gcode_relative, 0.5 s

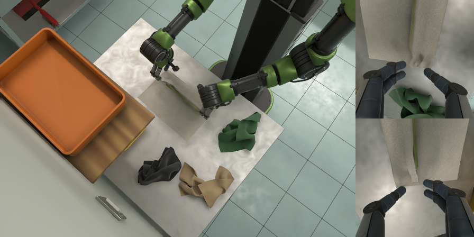R 335 -236 875, 17 0 -98, 98 0 17, 36, tips 0 -27 146, 12 26 147, -12 26 146. L 332 35 875, 17 0 -99, -99 -1 -17, 36, tips 0 27 145, 12 -26 146, -12 -26 147. Base. Camera 729 210 2141, -21 -19 -96, -66 75 0

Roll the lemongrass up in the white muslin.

T1 G91 G1 X2.7 Y10.3 Z1.4 A1.5 B-3.9 C-0.6 S23.8
T1 M100 (thumb) 0.0 6.1 -1.0
T1 M100 (index) 0.0 -10.1 0.1
T1 M100 (middle) 0.0 -9.8 0.2
T2 G91 G1 X2.9 Y-8.7 Z1.5 A-1.3 B-3.7 C0.5 S22.4
T2 M100 (thumb) 0.0 -10.5 0.1
T2 M100 (index) 0.0 8.5 0.1
T2 M100 (middle) 0.0 9.3 0.1
